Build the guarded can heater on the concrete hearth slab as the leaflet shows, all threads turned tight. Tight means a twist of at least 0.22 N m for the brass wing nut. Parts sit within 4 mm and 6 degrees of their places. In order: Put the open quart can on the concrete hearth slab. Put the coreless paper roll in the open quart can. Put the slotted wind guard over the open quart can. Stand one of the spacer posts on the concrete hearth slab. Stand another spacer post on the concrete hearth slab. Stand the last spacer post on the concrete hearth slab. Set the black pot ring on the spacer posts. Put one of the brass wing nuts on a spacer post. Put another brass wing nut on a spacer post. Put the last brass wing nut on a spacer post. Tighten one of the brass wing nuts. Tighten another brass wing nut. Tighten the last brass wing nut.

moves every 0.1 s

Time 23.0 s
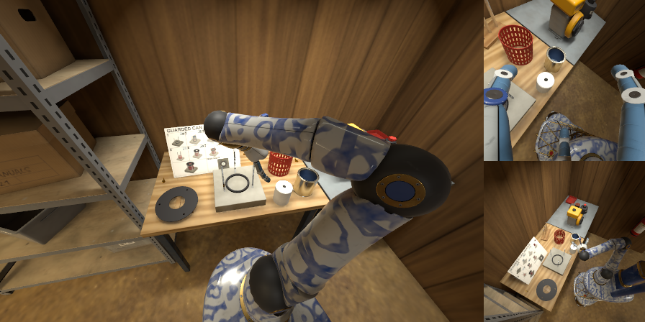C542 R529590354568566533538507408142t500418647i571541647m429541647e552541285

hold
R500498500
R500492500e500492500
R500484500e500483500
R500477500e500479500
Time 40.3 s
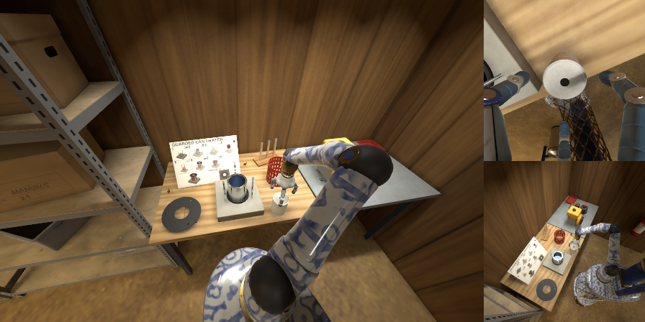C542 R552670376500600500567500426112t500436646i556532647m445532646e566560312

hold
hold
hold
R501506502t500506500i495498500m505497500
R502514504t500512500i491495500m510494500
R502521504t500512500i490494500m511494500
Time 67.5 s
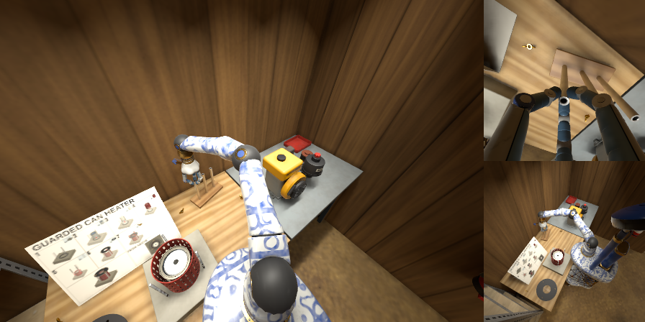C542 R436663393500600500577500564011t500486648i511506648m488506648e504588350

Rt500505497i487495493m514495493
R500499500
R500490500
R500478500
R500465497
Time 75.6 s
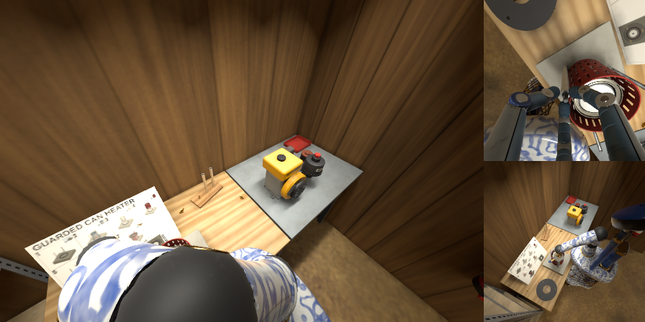C542 R431651277500600500540500592018t500483647i514508647m485509647e492540252

R500484501i505503500
R500489500
R500494500
hold
hold
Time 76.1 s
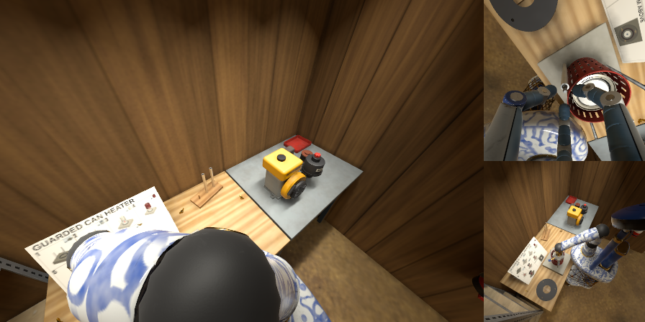C542 R431646277500600500540500592028t500478646i519511647m481511647e495538254

R501493505500501500500t500498501i501501500m498501500
R502487513500502500500
R504489527500504500500t500498500
R505495540500505500500i501500500
R505498548500505500500
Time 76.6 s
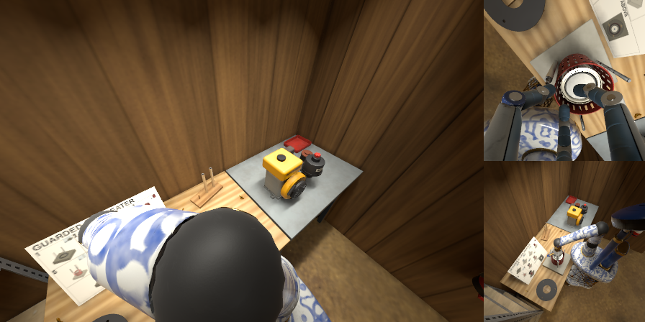C542 R432642288500600500545501589032t500476647i520512647m479512647e496537259

R505499551500505500500
R506500551501505500500
R506501552501505499500e476508507
R506502552501506500500e473510509
R506504551501506500500
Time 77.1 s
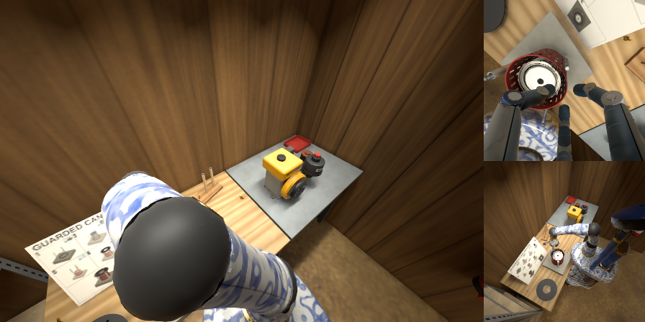C542 R435642316500600499554501584032t500476647i521512647m479512647e484541264

R506505551501505500500
R506506551501505500500
R506507551501505500500
R506507551501505500500
R506506550501506501500
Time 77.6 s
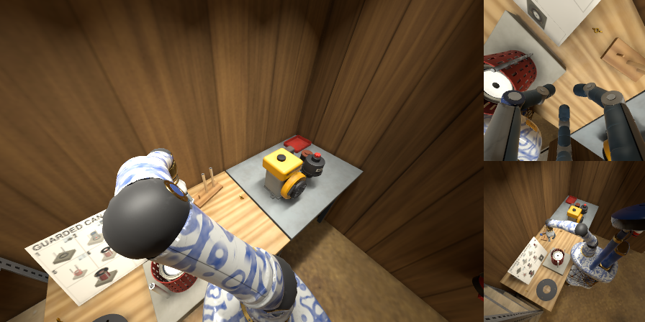C542 R438646344501600499562500579032t500476647i521512647m479512647e469549278

R506506550501506501500
R506506551501505500500
R505507551501505500500e485524535
R505507551501506501500e488525537
R505506550501505501500
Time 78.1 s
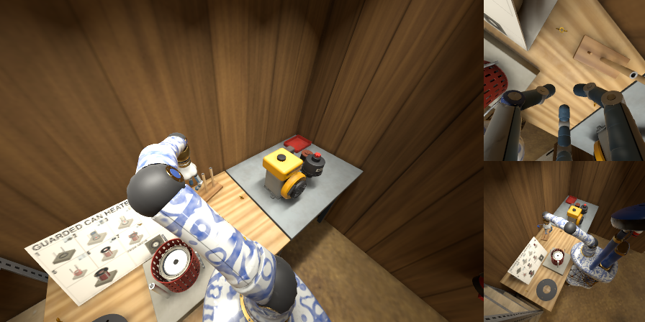C542 R442650372500600499570500571032t500476647i521512647m479512647e461561298

R506506551501505500500
R506507551501505500500
R504506548502505501500
R504505543502505501500
R503504532501504501500
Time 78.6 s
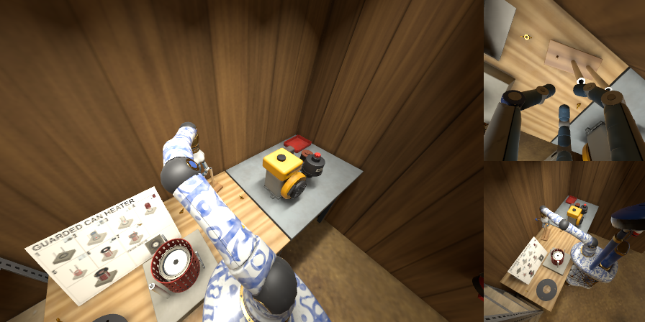C542 R445653399501600499576500565032t500476647i521512647m479512647e463576321

R502503521
R500500510501501500500
R499499503
hold
hold
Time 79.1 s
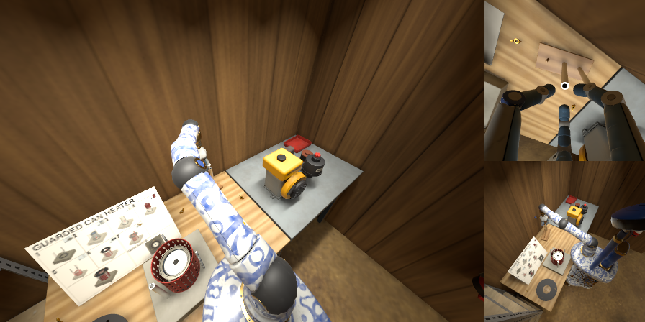C542 R445654405500600500578500563032t500476647i521512647m479512647e465581326

R500506500
R500514500
R500519501
R501520500
R501517500
